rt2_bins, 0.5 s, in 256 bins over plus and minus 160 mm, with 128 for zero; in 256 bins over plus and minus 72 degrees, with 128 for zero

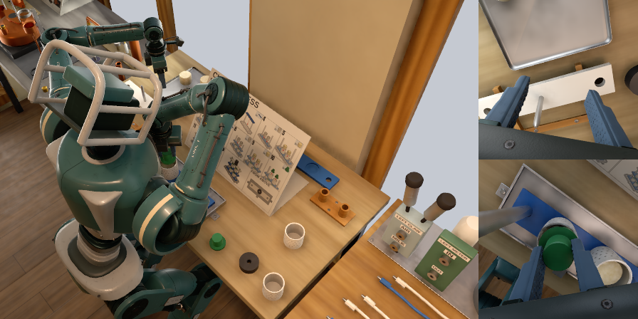R 243 82 131, 11 12 -99, 74 -68 0, 31. L 444 364 134, -1 0 -100, -50 -87 1, 63. Base. Camera -215 -710 1213, 43 44 -78, 71 -70 0

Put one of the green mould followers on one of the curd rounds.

0 126 128 120 128 128 140 255 128 128 128 128 128 128 108 128 128 128
